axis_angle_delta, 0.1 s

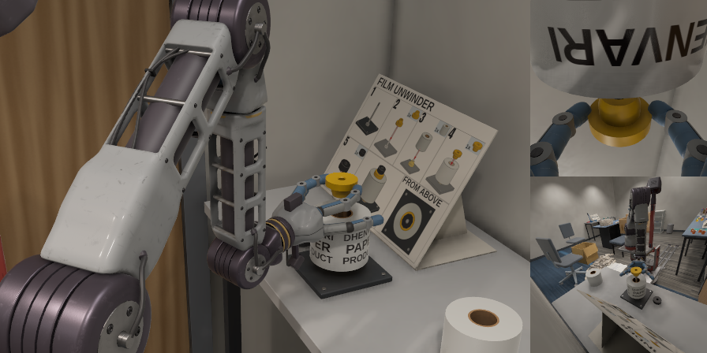R 812 352 163, 92 37 11, -37 93 -1, 126, tips 19 -87 140, 18 85 142, -18 34 150, -18 -33 150. Base. Camera 251 -612 691, 36 84 -41, 92 -40 0

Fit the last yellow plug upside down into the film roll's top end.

position: 0.1 0.1 -1.3; rotation: 0.45 0.89 -0.04 0.5; thumb: 0.0 0.0 0.0; index: 0.0 0.0 0.0; middle: 0.0 -1.3 -0.2; ring: 0.0 1.4 -0.3
base: 0.0 0.0 0.0
